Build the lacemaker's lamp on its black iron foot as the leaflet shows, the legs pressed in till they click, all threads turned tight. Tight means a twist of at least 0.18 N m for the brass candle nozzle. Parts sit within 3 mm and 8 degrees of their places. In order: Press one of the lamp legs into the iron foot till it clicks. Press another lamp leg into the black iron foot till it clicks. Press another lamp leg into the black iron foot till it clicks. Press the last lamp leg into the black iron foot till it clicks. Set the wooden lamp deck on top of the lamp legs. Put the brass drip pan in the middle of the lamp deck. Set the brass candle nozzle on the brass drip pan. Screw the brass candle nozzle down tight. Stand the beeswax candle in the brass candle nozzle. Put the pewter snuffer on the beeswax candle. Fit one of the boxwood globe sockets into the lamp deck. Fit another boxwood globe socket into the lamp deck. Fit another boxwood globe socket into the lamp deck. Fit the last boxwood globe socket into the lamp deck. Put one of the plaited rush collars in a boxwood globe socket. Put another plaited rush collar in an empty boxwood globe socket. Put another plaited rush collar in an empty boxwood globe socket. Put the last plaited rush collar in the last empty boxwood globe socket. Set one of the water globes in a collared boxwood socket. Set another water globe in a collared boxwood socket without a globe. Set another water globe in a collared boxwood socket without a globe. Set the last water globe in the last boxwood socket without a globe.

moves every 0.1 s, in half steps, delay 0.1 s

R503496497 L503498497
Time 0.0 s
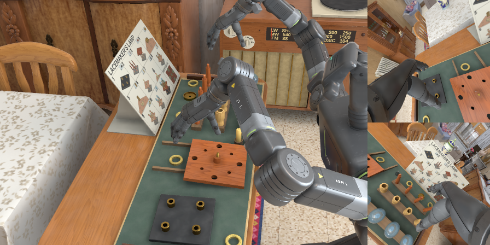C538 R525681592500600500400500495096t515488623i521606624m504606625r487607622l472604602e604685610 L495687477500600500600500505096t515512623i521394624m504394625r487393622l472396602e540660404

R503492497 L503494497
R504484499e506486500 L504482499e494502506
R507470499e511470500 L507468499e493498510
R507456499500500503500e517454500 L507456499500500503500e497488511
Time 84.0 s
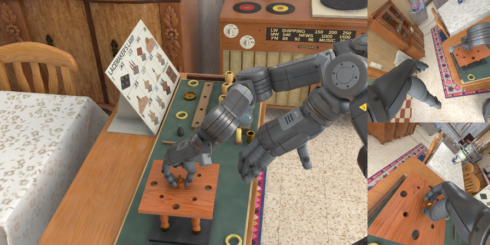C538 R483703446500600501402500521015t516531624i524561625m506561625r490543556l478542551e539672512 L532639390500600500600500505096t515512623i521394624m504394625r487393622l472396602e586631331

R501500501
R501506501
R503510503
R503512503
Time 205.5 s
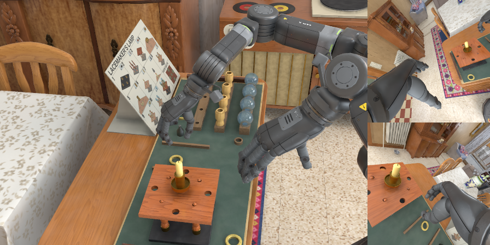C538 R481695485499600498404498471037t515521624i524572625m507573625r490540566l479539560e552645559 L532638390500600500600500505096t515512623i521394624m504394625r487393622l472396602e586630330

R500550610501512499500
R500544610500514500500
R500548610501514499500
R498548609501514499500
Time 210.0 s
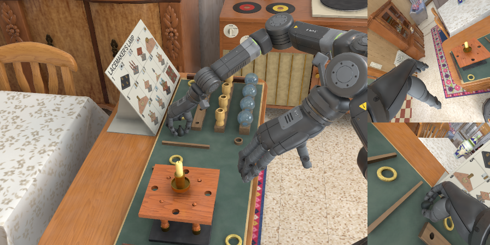C538 R479739544500600500400500495020t515527625i524563626m507563625r490540566l479539560e570663577 L532639391500600500600500505096t515512623i521394624m504394625r487393622l472396602e586631331

Rt501509498i499495499r500500497l501500497
Ri499495498r500500497l501500497
Rt501509498m499497499r500500497
Rr500500497l500500498
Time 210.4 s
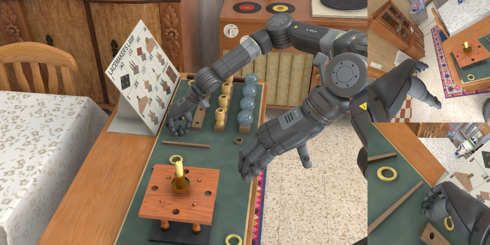C538 R479739544500600500400500495019t515528624i524562626m507563625r490540562l479539556e570663577 L532639391500600500600500505096t515512623i521394624m504394625r487393622l472396602e586631331

Rr500500497l500500498
R501496499t501510497i499494498l500500498
R503482492m500497498r500501497l500501498
R503466480
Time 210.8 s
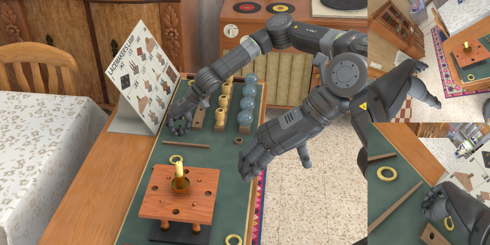C538 R479739544500600500400500495019t515529624i524562626m506562625r490540559l479539553e570662577 L532639391500600500600500505096t515512623i521394624m504394625r487393622l472396602e586631331

R504450453l500501499
R503444426r499501499l500501499e479476487
R503438407t501510498i499493498e472476480
R504438402m500496499r500501499l500501499
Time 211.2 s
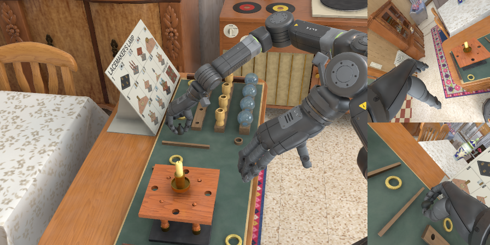C538 R480730534500600500400500495019t515529624i524562625m506562624r490541557l478540552e568659576 L532639391500600500600500505096t515512623i521394624m504394625r487393622l472396602e586631331

R504436400t501511497r500502499l500501499
R504440400
R503438401
R506438401e456474456
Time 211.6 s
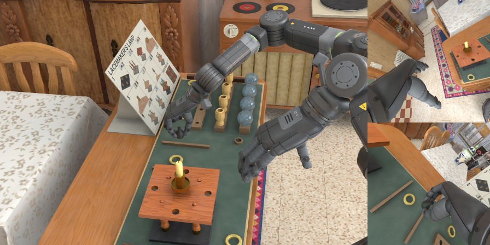C538 R480718515500600500400500495018t515529624i524562625m506562625r490543556l478542551e560656569 L532639391500600500600500505096t515512623i521394624m504394625r487393622l472396602e586631331

R506436401e456472450
R506436401e455468446 Le500500500
R504438402
R506442401501498499500
